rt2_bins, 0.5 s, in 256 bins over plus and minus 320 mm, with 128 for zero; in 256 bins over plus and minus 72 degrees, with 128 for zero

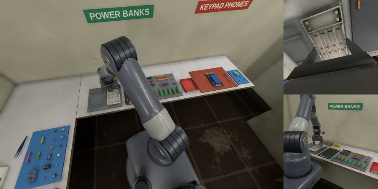R 537 193 825, 0 0 -100, -11 -99 0, 95. Base. Camera 9 133 1525, 53 -17 -83, -31 -95 0

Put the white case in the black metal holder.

0 126 87 133 128 128 128 56 128 128 128
